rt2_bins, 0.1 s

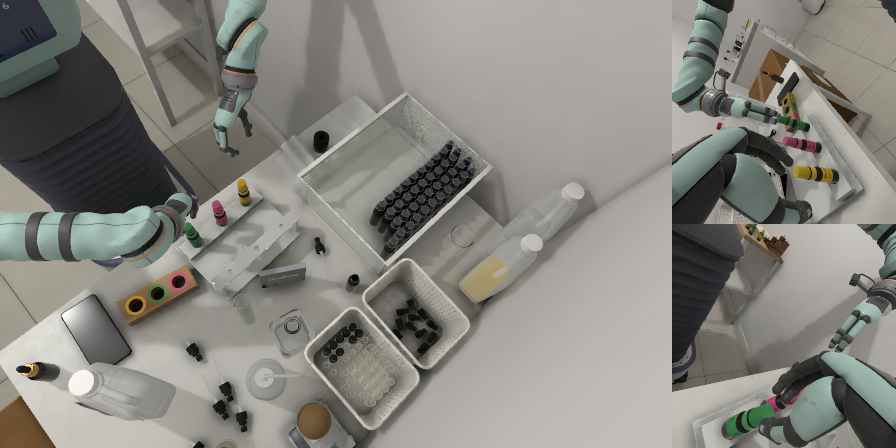R 530 64 133, 0 0 -100, -54 84 0, 26, tips 13 20 105, 20 59 105, 5 59 106. L 470 246 168, 30 8 -95, -30 95 -1, 38, tips 12 -14 104, 20 -65 105, 6 -65 105. Base. Camera 917 9 928, -23 32 -92, 66 74 9

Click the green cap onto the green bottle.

0 128 128 128 128 128 128 206 128 130 128 128 126 128 128 126 128 128 128 128 128 128 128 133 128 128 128 128 128 128 128 128 128 128 128 128
